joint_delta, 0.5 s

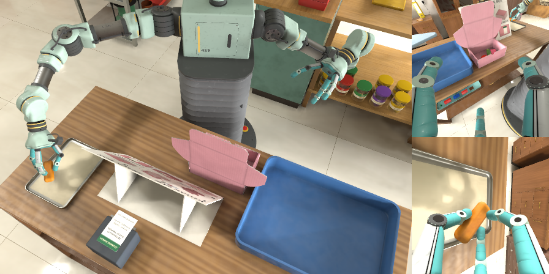R joints 100 69 -117 64 -75 45 -161, 608 -589 70, 62 10 -78, 57 -74 35, 33, tips 0 -27 146, 18 11 145, -22 14 146. L joints -6 57 56 132 -99 105 -113, 332 344 247, 58 -67 -47, -57 -74 37, 142, tips 0 82 147, 71 -41 147, -71 -41 147. Torso joints 282. Base. Camera 1125 11 1060, -57 -3 -82, -6 100 0

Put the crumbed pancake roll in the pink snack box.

R701578489712335673589483t500505499i499499500m505496499 L500501499499500499500500 B500500500
